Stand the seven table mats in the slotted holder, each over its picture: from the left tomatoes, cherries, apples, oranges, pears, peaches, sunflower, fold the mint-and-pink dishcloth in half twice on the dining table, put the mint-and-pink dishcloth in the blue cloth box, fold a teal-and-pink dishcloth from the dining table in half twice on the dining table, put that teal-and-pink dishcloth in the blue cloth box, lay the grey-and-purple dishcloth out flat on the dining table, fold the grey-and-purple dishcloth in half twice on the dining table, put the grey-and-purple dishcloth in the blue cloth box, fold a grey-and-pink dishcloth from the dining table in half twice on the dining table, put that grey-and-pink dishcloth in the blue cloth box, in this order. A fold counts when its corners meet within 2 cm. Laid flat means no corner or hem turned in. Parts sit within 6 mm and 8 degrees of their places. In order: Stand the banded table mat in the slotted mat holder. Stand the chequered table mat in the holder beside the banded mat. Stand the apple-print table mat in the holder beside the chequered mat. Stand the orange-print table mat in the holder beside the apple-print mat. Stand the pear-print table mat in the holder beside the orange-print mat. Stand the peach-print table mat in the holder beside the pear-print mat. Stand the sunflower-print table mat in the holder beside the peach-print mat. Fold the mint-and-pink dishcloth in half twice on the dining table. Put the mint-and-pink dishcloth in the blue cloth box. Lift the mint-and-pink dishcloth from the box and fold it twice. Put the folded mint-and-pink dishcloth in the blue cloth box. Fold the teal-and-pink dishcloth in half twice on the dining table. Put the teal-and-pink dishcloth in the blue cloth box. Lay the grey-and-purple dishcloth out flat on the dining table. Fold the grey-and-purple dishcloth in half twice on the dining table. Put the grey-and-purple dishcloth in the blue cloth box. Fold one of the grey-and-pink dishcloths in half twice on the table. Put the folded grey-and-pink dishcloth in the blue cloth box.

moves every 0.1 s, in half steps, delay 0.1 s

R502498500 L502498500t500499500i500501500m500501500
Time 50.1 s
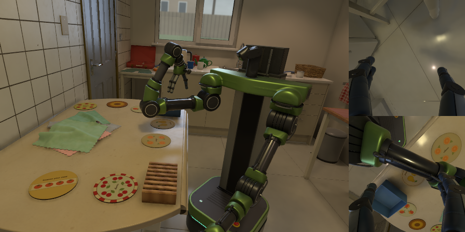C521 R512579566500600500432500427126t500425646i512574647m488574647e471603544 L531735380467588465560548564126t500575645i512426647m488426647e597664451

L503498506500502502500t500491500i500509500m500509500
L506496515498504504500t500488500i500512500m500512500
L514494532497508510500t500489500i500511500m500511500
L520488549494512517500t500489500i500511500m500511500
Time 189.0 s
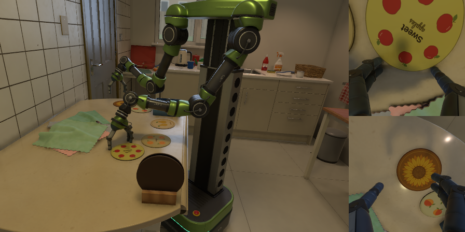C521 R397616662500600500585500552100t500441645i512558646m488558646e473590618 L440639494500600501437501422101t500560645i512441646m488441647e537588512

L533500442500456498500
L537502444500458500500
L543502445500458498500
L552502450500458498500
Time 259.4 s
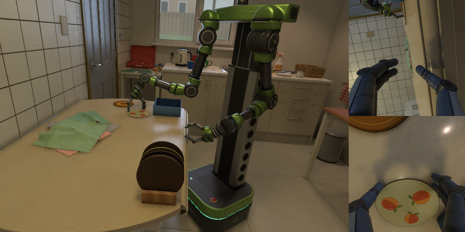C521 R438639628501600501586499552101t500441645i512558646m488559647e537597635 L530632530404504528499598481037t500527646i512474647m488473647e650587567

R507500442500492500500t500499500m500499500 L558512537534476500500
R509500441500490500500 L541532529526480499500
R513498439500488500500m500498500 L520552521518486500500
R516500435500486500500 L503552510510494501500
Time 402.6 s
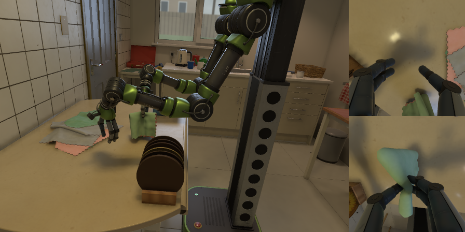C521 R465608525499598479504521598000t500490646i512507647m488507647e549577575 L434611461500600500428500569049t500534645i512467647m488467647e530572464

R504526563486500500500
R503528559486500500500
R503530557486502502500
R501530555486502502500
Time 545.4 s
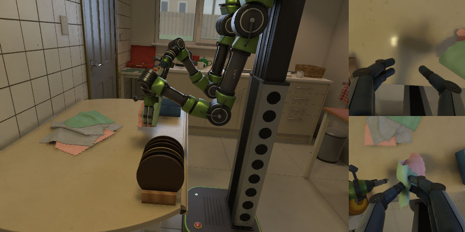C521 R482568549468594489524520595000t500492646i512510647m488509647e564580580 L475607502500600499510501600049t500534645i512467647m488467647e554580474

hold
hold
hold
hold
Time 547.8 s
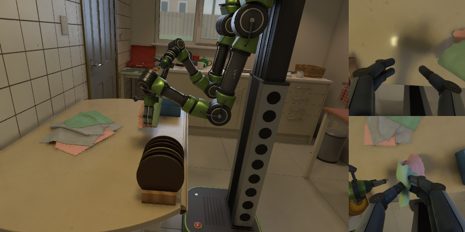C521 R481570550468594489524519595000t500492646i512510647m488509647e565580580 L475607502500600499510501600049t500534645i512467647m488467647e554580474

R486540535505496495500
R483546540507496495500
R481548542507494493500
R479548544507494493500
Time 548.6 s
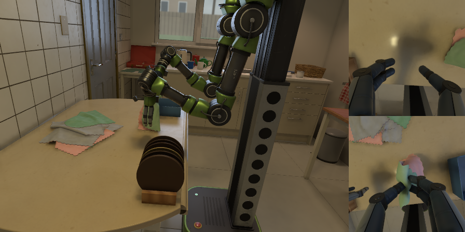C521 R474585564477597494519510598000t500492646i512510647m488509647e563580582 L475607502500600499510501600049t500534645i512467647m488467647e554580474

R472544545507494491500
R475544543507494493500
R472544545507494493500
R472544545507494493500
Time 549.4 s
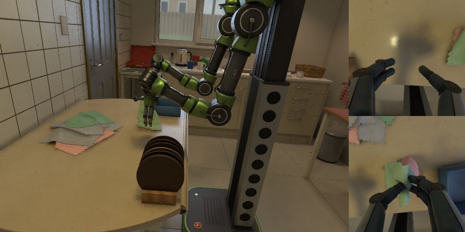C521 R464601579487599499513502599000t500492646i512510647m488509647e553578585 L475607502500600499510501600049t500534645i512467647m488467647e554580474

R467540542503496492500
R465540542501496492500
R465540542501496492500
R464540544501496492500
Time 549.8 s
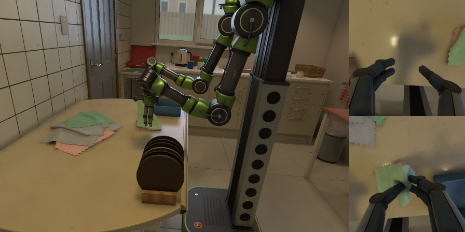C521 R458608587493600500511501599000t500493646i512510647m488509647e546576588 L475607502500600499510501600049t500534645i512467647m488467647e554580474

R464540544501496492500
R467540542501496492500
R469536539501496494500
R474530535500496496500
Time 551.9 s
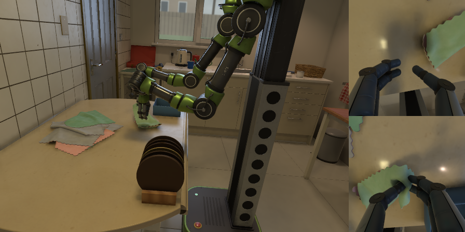C521 R449619598500600501507499600000t500493646i512510647m488509647e534570593 L465612533505599513528486595020t500519643i512481645m488482645e538575482

L473516587514516498500
L481520574512514497500
L487522557510512499500
L493526541508510499500
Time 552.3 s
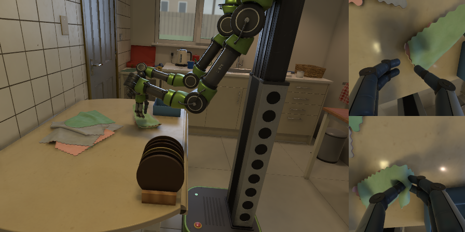C521 R449619598500600501507499600000t500493646i512510647m488509647e534570593 L461615546508598519536479591029t500524645i512478646m488477647e530571487

L496528532508508499500i500499500
L499530526508506497500
L501534522508506497500
R502498498 L502534520508506497500
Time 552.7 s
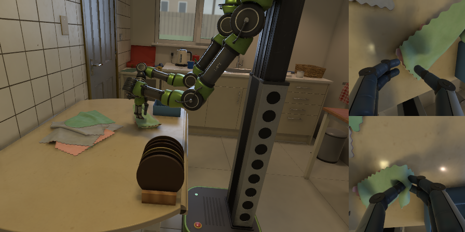C521 R449619598500600501507499600000t500493646i512510647m488509647e534570593 L461620552511597523540474588029t500524645i512477646m488477647e527569489

L502536518506506499500
R502498498500498500500 L502532514
L503526508504502500500
L502522502
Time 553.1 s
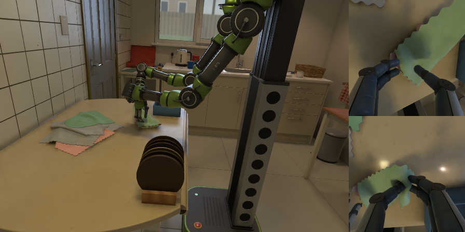C521 R449619598500600500507500600000t500493646i512510647m488509647e534570593 L461626555513596526542471586029t500524645i512477646m488477647e525568491

L502522500
L502522498
L502520496
L503518494
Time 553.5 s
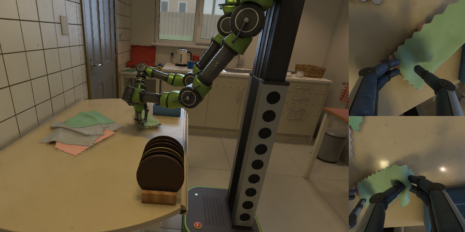C521 R449619598500600500507500600000t500493646i512510647m488509647e534570593 L461630555513596526542471586029t500524645i512477646m488477647e525568491

L501516494500500500500
L501514494
L501512494
L501510492
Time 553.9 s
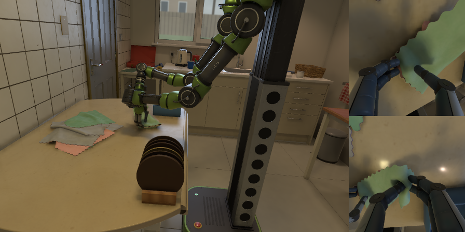C521 R449619598500600500507500600000t500493646i512510647m488509647e534570593 L460633554513596526542471586029t500524645i512477646m488477647e524567491

L503510492
L503510492
L503512492
L501510492
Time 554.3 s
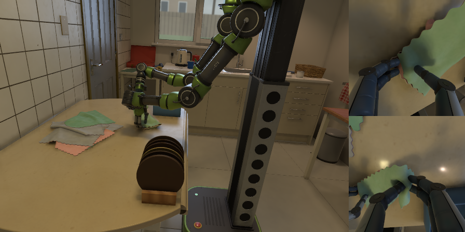C521 R449619598500600500507500600000t500493646i512510647m488509647e534570593 L461635553513596526542471586029t500524645i512477646m488477647e524567490

L501510492
L501506494
L501504494
hold
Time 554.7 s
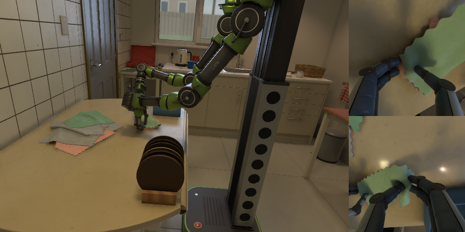C521 R449619598500600500507500600000t500493646i512510647m488509647e534570593 L460637552513596526542471586028t500524645i512478646m488478646e524567490

L502502496
hold
Li500498501m500498501
Lm500497501
hold
L503500494i500497501m500496501
L503500490
L504500482m500496501
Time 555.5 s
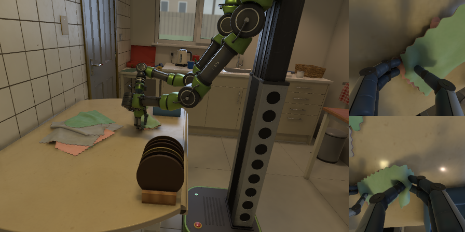C521 R449619598500600500507500600000t500493646i512510647m488509647e534570593 L460637552512596526542471586028t500524645i512478646m488478646e524567490

L507502477500502500500i500496502m500496501
L508502471m500496501
L510502469
L508502469500502500500
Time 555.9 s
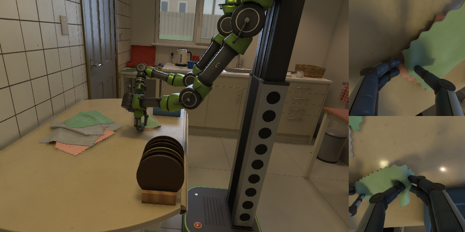C521 R449619598500600500507500600000t500493646i512510647m488509647e534570593 L461637548512596526543471585028t500524645i512478647m488478646e525569488

L508502469i500495501m500496501
L508502467500502498500
L510502467500502498500
L510502469i500495501
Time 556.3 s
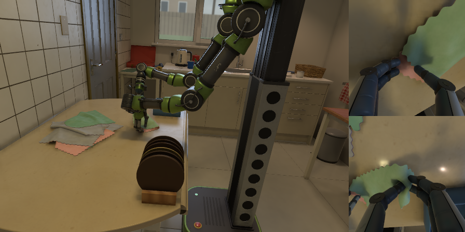C521 R449619598500600500507500600000t500493646i512510647m488509647e534570593 L462637543513596526544471585029t500524645i512478647m488477646e527570486

L508502471500502500500i500495501m500496501
L507502477i500495501m500496501
L506502483
L505502489i500495501
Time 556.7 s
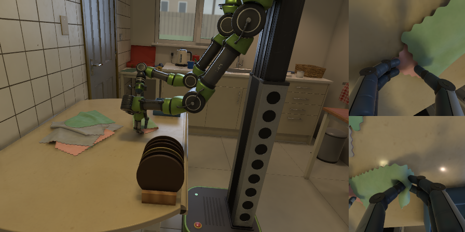C521 R449619598500600500507500600000t500493646i512510647m488509647e534570593 L463637539513596526545471585029t500524645i512477647m488477646e529571484

hold
Li500495501
hold
Li500495501
L502502498498502500500t500504500i500490501m500491501
L504504500489502505500t500509500i500484500m500485501
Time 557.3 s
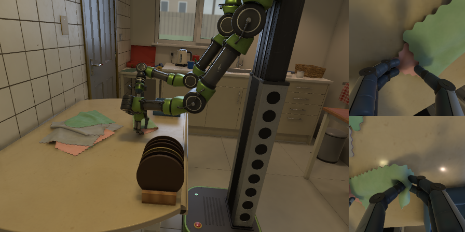C521 R449619598500600500507500600000t500493646i512510647m488509647e534570593 L463637538513596526545471584031t500524646i512477647m488477646e529571484

L505506505481504510500i500483500m500484500
L509508507476504513500i500485500m500485500
L509508509476502513500i500488501
L509508507481500510500m500490501
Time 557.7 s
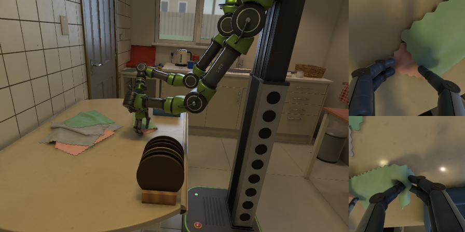C521 R449619598500600500507500600000t500493646i512510647m488509647e534570593 L463637539507599514548485586050t500532646i512465646m488466646e531572486

L507506507485500506500t500498500i500495501m500495501
L507506505489500505500t500491498i500506500m500507500
L506506503491500505500t500483495i500514498m500515498
L506506503493500505500t500478492i500520496m500521496
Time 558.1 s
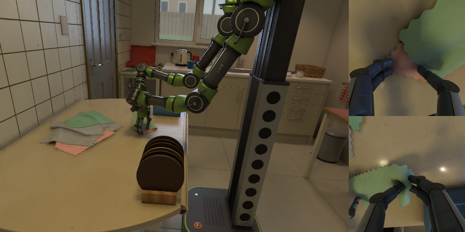C521 R449619598500600500506500600000t500493646i512510647m488509647e533570593 L464638540503600506548494587039t500524644i512468646m488469646e533572487

L506504503494500503500t500486495i500515497m500515497
L504502502494500503500t500515504i500495502m500493502
Lt500521506i500488503
Lt500518505i500488503m500488503
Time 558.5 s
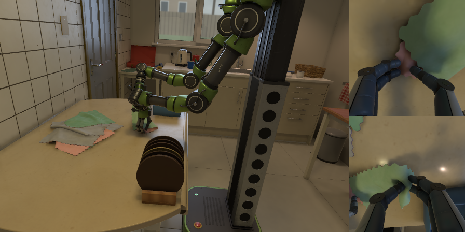C521 R449619598500600500507500600000t500493646i512510647m488509647e534570593 L464638541501600502549498587033t500525644i512475645m488475645e533572488

Li500491502m500491502
Lt500503501i500493502m500492502
Li500494501m500492501
Lt500502500i500494501
Lt500501500m500493501
hold
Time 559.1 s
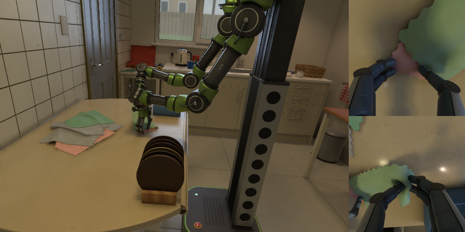C521 R449619598500600500507500600000t500493646i512510647m488509647e534570593 L464638541500600501549499587048t500533645i512468646m488468647e533572488

hold
L504504500t500496500i500502501m500501500
L507504505t500495500i500504500m500504500
L509504509t500495500i500505500m500505500
L509504509t500495500m500505500
L507504509t500495500i500505500m500505500
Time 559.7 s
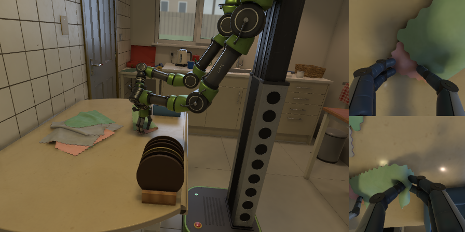C521 R449619598500600501506500600000t500493646i512510647m488509647e533570593 L465638542500600501549499587040t500527645i512470647m488471647e534572489

L507504507502500498500t500495500i500505500m500505500
L507504507t500495500i500505500m500505500
L507504507t500495500i500505500m500505500
L507504507t500495500i500505500m500505500
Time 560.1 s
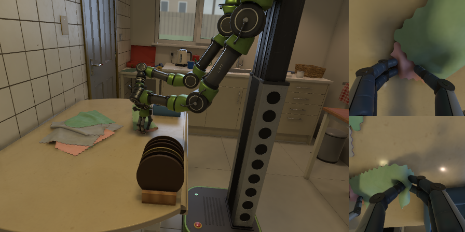C521 R449619598500600500507500600000t500493646i512510647m488509647e533570593 L466638543501600502549498587030t500521645i512473647m488475647e534572489

L507502507t500495500i500505500m500505500
L509502507t500495500i500505500m500505500
L509502507t500495500i500505500m500505500
L507502507t500495500i500505500m500505500
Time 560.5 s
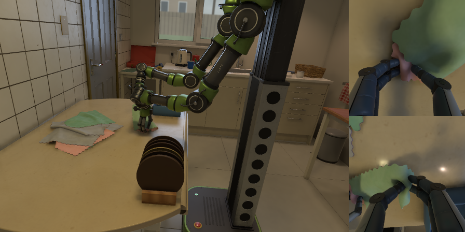C521 R449619598500600500507500600000t500493646i512510647m488509647e534570593 L466638545501600502549498587019t500515645i512478646m488480646e534573489

L507502505t500495500i500505500m500505500
Lt500495500i500505500m500505500
Lt500495500i500505500m500505500
L504502500t500495500i500505500m500505500
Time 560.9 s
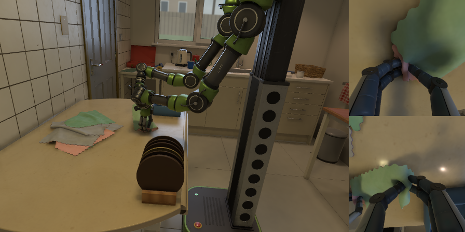C521 R449619598500600500507500600000t500493646i512510647m488509647e534570593 L467638545501600502549498587008t500510646i512483646m488486646e534573489

Lt500495500i500505500m500505500
Lt500495500i500505500m500505500
Lt500494500i500505500m500505500
Lt500499500i500505500m500506500
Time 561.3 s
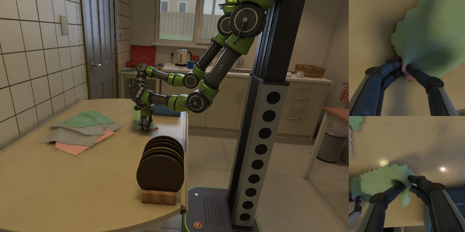C521 R449619598500600500507500600000t500493646i512510647m488509647e534570593 L467638546501600502549498587001t500506647i512487647m488489647e534573489

Lt500499499i500506500m500507499
Li500506500m500502499
Li500507499
Li500505499
Lt500489495i500508496m500509497
Lt500481490i500514493m500516493
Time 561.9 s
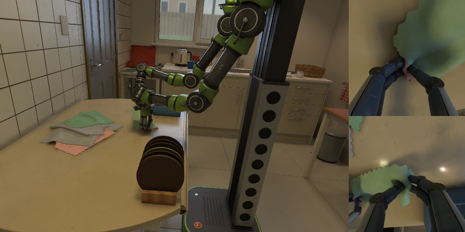C521 R449619598500600500507500600000t500493646i512510647m488509647e533570593 L467638546501600502548498587000t500507646i512491647m488491647e534573489

R502496498500502500500 L502500498t500475485i500519490m500521490
R502492498 L502494498
R502484498500504500500 L502482498500498500500
R504478498500504500500 L500470498500496500500
R504472497500506500500 L500458496
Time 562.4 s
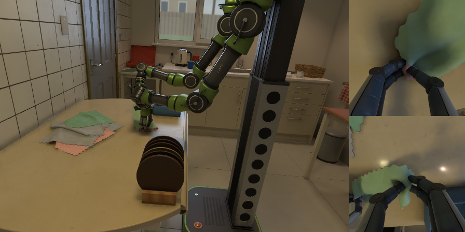C521 R449618598500600500508500600000t500493646i512510647m488509647e534570593 L467636546501600502548498588000t500506645i512492646m488492647e535573489

R504468497498506500500 L498452496500494502500
R504464497498508500500 L500448496500494502500
R504460497500510502500 L500448496500492502500
R504452497500514502500 L500442498500492502500
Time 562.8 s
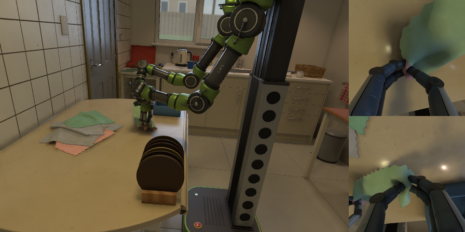C521 R449612598500600499512501599000t500493646i512510647m488509647e534570593 L467628545500600502545498589000t500506645i512492646m488492647e536573489

R504444497500516504500 L500436496502490504500
R506436497499520506500 L500428496503488504500
R506434497499522506500 L500424496505486507500
R506434497499522506500 L502422496505486507500
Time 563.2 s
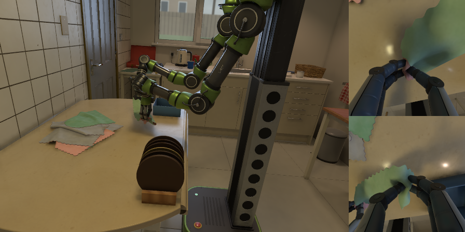C521 R450603598497600500522501598000t500493646i512510647m488509647e536571593 L466617545498600503540498592000t500506645i512492646m488492647e537574488

R504436497499520506500 L502424496505486507500
R504438497501520506500 L502424496505486507500
R504440497501520506500 L502424496507486507500
R504446497501520506500 L502428496507486507500
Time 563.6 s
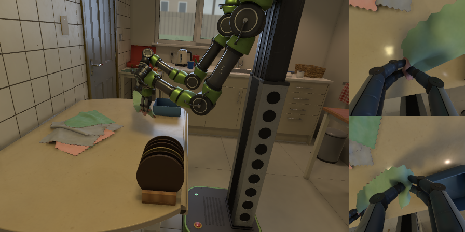C521 R450591597493600500535502594000t500493646i512510647m488509647e536571593 L466603544492600506531496595000t500506645i512492646m488492646e539575487

R504452497499516506500 L502438496505488505500
R502464498500512504500 L502452498503490504500
R502474498500508504500 L502468498
L502482498
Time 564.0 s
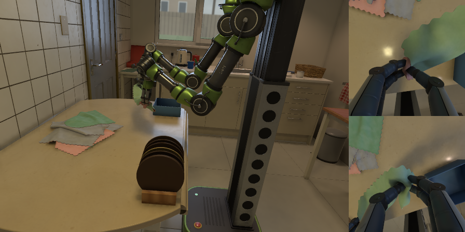C521 R451585597490600501542503591000t500493646i512510647m488509647e536571593 L466594544489599508525495597000t500506645i512492646m488492646e539575487

hold
hold
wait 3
R502504496500498500500 L504496500502498500500
R505512493500494498500 L506492501502496500500
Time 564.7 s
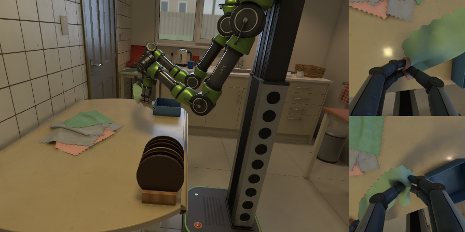C521 R450584597490599501543504590000t500493646i512510647m488509647e537571593 L466593544489599508525495597000t500506645i512492646m488492646e538575487

R508526485500488496500 L512482503504492502500
R511540479500480496500 L515474506506490503500
R514554471500472496500 L519466508508486503500
R514564467501468494500 L523462509510484503500
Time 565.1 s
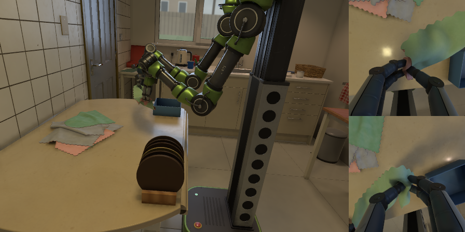C521 R452590594492600500534503594000t500493646i512510647m488509647e538572591 L468589545487599511519492598000t500506645i512492646m488492647e540575487

R516570466501466494500 L525460509509482505500
R514570465501466494500 L525460511511482505500
R514570465501466494500 L525458511509482505500
R514570465501466494500 L525460511510482503500
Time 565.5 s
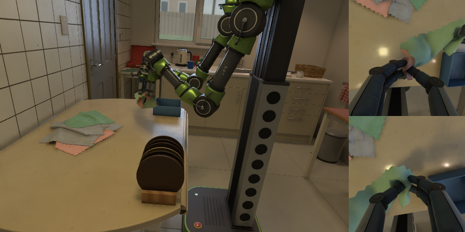C521 R454601589495600499517501599000t500493646i512510647m488509647e540573589 L471583547484598515510487599000t500505645i512492646m488492647e544576486

R516564468501468494500 L523462509510484503500
R514556471501470494500 L519466508510484503500
R511542477500478496500 L515474506
R508528485500486498500 L512482503504492502500
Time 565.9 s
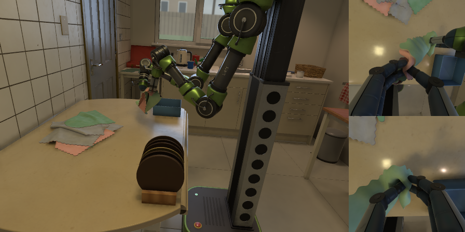C521 R456612584499600499498501600000t500493646i512510647m488509647e540573588 L475577549480596518501482598000t500505645i512492646m488492647e546577486

R505514491500492498500 L508490501
hold
Rt500524486
hold
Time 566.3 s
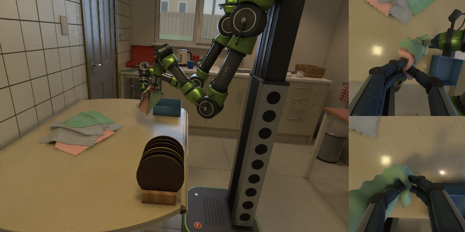C521 R456615583500600499493501600000t500493646i512510647m488509647e539573587 L476575550479596518498481598000t500505645i512492646m488492647e547577486

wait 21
R500498500 L502504498500502500500
R496498500 L503512494498504498500
R490498499500502500500 L503526490497508496500
R484498498 L504540484493510495500
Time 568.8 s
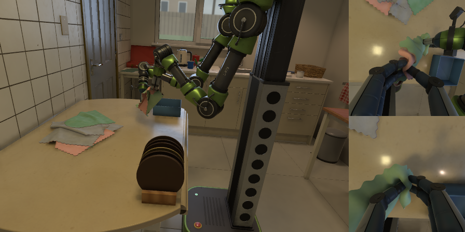C521 R456615583500600499493501600000t500493646i512510647m488509647e539573587 L476577549480596518501482598000t500505645i512492646m488492646e547577485

R480496498502504500500 L504554480491514495500
R476494497502504502500 L505562476489516495500
R474494499500504502500 L507566475489518493500
R472496499500504500500 L507566475489520493500
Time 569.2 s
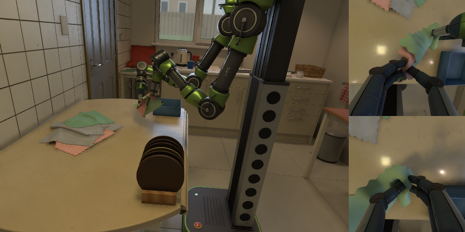C521 R452614583500600500496500600000t500493646i512510647m488509647e536571588 L477587545485598513509488599000t500505645i512492646m488492646e548578483

R472500499500504500500 L505566476489520493500
R476504499 L503566476489520493500
R484508500 L501560478491518493500
R492510501 L500554480493516493500
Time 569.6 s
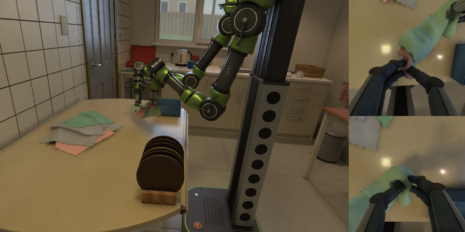C521 R447615583500600500497500600000t500493646i512510647m488509647e531569588 L477600541492599508521494598000t500505645i512492646m488492646e549578482

R502514500500498502500 L500548482495514495500
R508516501 L498546482495514495500
R512516501500496500500 L498546484494514497500
R512514501500496500500 L496546483495514495500
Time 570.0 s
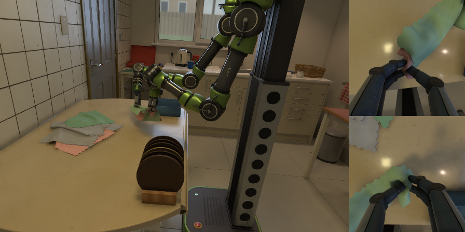C521 R447618583500600500496500600000t500493646i512510647m488509647e532570588 L477608538495600506528496596000t500505645i512492646m488492646e549578482

R510508501 L496546483495514495500
R508506501500498500500 L494546481497514496500
R510508501500496500500 L494546481496514498500
R516514502500494500500 L494546483496514498500
